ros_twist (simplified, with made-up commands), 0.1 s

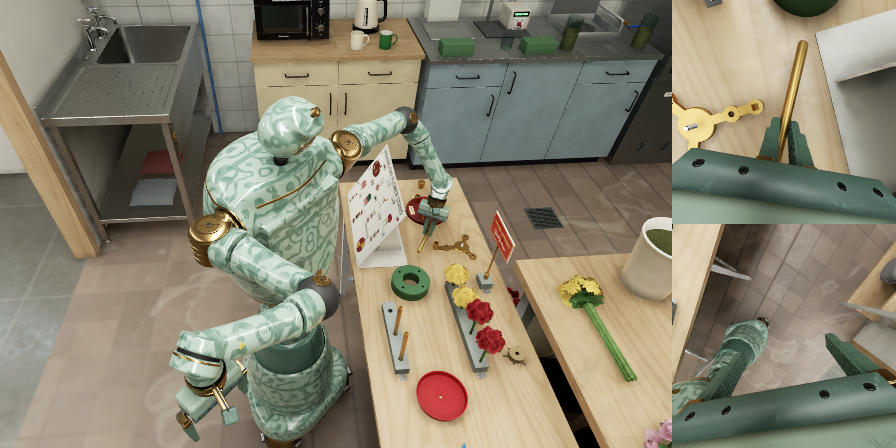R 332 -485 1242, 0 0 -100, 0 -100 0, 110. L 228 567 858, 6 -26 -96, -97 -24 0, 13. Base. Camera 736 -646 2118, -45 56 -70, 77 64 2

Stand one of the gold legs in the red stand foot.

right_twist: {linear: {x: 0.000, y: 0.000, z: 0.000}, angular: {x: 0.00, y: 0.00, z: 0.00}}
right_gripper: {position: 0.110}
left_twist: {linear: {x: 0.000, y: -0.001, z: 0.006}, angular: {x: 0.00, y: 0.00, z: 0.00}}
left_gripper: {position: 0.000}
cmd_vel: {linear: {x: 0.000, y: 0.000}, angular: {z: 0.00}}
